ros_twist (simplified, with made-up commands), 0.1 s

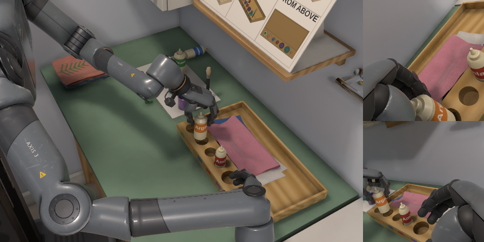R 528 -363 178, -32 70 -64, 87 48 8, 50, tips 16 14 124, 27 80 124, 6 80 125, -16 80 121. L 559 -61 117, 0 1 -100, -99 13 0, 32, tips 17 -21 124, 26 -70 125, 6 -69 125, -14 -43 56. Camera 261 -930 991, 19 70 -69, 96 -27 -1

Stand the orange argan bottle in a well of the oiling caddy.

right_twist: {linear: {x: 0.000, y: 0.000, z: 0.000}, angular: {x: 0.00, y: 0.00, z: 0.00}}
right_gripper: {position: 0.050}
right_thumb: {thumb_x: 0.000, thumb_y: 0.000, thumb_z: 0.000}
right_index: {index_x: 0.000, index_y: 0.000, index_z: 0.000}
right_middle: {middle_x: 0.000, middle_y: 0.000, middle_z: 0.000}
right_ring: {ring_x: 0.000, ring_y: 0.000, ring_z: 0.000}
left_twist: {linear: {x: 0.007, y: -0.024, z: -0.008}, angular: {x: 0.00, y: 0.00, z: 0.00}}
left_gripper: {position: 0.017}
left_thumb: {thumb_x: 0.000, thumb_y: 0.000, thumb_z: 0.000}
left_index: {index_x: 0.000, index_y: 0.000, index_z: 0.000}
left_middle: {middle_x: 0.000, middle_y: 0.000, middle_z: 0.000}
left_ring: {ring_x: 0.000, ring_y: 0.000, ring_z: 0.000}
